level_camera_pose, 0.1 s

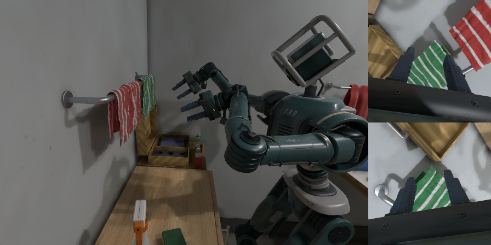R -31 186 1113, -81 59 4, 48 70 -53, 46. L 19 215 798, -89 41 18, -45 -77 -46, 47. Base. Camera 585, 1 30 95, 100 -3 0
R492547528419559504548570447046 L505554449411541518455423454047 B500500500

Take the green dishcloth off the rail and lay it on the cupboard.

R490541526418558504551575457046 L500545453412543519453419465048
